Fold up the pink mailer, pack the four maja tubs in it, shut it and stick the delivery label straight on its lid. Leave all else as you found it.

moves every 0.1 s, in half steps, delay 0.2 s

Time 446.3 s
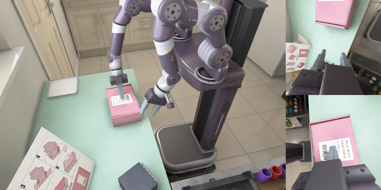C542 R462687451514586451404500473000e480572490 L495671407455588488585547524050e514551412

R502510501
R499506502
R502508501
R502504501
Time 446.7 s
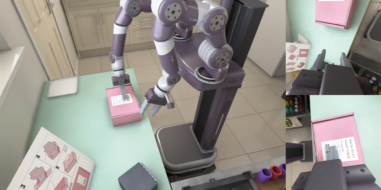C542 R463688451514586450404500473000e479574490 L495671407455588488585547524050e514551412

R502492501
R515486505
R538488511
R544500513
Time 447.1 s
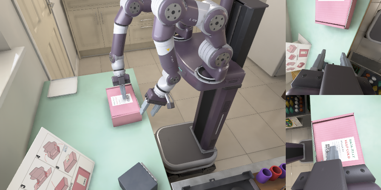C542 R465687451514586451404500473000e480572490 L495671407455588488585547524050e514551412

R525506508
R508510503
R500510500
R500508500
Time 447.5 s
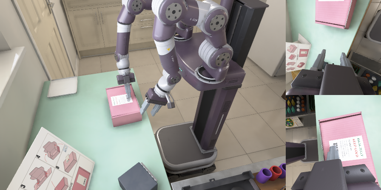C542 R469688453514586451404500473000e481572490 L495671407455588488585547524050e514551412

R501508503
R501510503
R501510503500500500500
hold
